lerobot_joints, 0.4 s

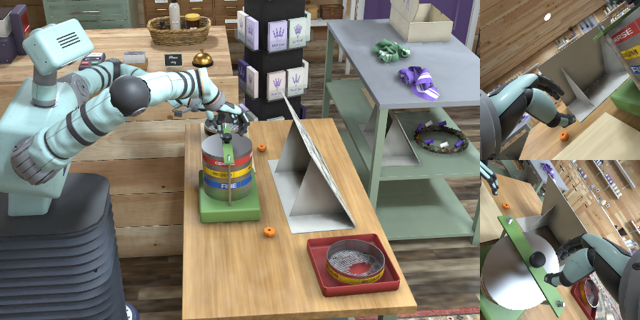R joints 137 42 -111 91 112 -56 75, 568 6 1033, 0 0 -100, 95 30 0, 42, tips 13 12 104, 18 67 106, 4 67 105. L joints 36 80 -31 118 27 -30 81, 568 266 926, 52 -32 -79, -80 14 -59, 42, tips 12 -12 104, 18 -66 106, 4 -66 105. Torso joints 168. Base. Camera 487 -1530 1847, 6 86 -51, 100 -7 -1
{"right_j1.pos": 137.3, "right_j2.pos": 42.0, "right_j3.pos": -110.9, "right_j4.pos": 90.6, "right_j5.pos": 111.7, "right_j6.pos": -55.8, "right_j7.pos": 75.3, "right_grip.pos": 52, "right_thumb_x.pos": 12.6, "right_thumb_y.pos": 12.2, "right_thumb_z.pos": 104.5, "right_index_x.pos": 17.9, "right_index_y.pos": 66.5, "right_index_z.pos": 105.6, "right_middle_x.pos": 3.5, "right_middle_y.pos": 66.5, "right_middle_z.pos": 105.1, "left_j1.pos": 36.4, "left_j2.pos": 80.0, "left_j3.pos": -31.5, "left_j4.pos": 117.9, "left_j5.pos": 27.2, "left_j6.pos": -29.6, "left_j7.pos": 81.4, "left_grip.pos": 52, "left_thumb_x.pos": 12.2, "left_thumb_y.pos": -11.7, "left_thumb_z.pos": 104.1, "left_index_x.pos": 17.7, "left_index_y.pos": -66.4, "left_index_z.pos": 105.5, "left_middle_x.pos": 3.5, "left_middle_y.pos": -66.4, "left_middle_z.pos": 105.3, "t1.pos": 167.9, "forward.pos": 0.0, "left.pos": 0.0, "turn_left.pos": 0.0}

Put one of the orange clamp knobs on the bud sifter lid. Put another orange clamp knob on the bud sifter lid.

{"right_j1.pos": 125.2, "right_j2.pos": 52.7, "right_j3.pos": -104.8, "right_j4.pos": 85.9, "right_j5.pos": 114.1, "right_j6.pos": -52.1, "right_j7.pos": 46.5, "right_grip.pos": 52, "right_thumb_x.pos": 12.7, "right_thumb_y.pos": 11.8, "right_thumb_z.pos": 104.5, "right_index_x.pos": 17.8, "right_index_y.pos": 66.7, "right_index_z.pos": 105.6, "right_middle_x.pos": 3.6, "right_middle_y.pos": 66.6, "right_middle_z.pos": 105.1, "left_j1.pos": 47.7, "left_j2.pos": 74.6, "left_j3.pos": -37.8, "left_j4.pos": 112.1, "left_j5.pos": 43.0, "left_j6.pos": -52.4, "left_j7.pos": 85.3, "left_grip.pos": 52, "left_thumb_x.pos": 12.2, "left_thumb_y.pos": -11.5, "left_thumb_z.pos": 104.1, "left_index_x.pos": 17.7, "left_index_y.pos": -66.5, "left_index_z.pos": 105.5, "left_middle_x.pos": 3.5, "left_middle_y.pos": -66.4, "left_middle_z.pos": 105.3, "t1.pos": 167.8, "forward.pos": 0.0, "left.pos": 0.1, "turn_left.pos": 0.0}
